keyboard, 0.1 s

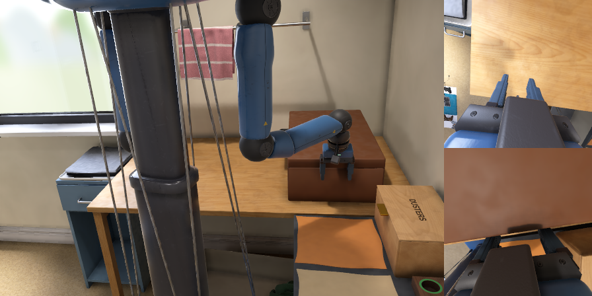R 353 633 1206, 4 98 20, 99 0 -17, 80. L -352 534 1467, 4 98 20, 99 -1 -17, 41. Base. Camera 1516, -3 38 92, 100 8 0

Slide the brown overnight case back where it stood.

R> f1 w3
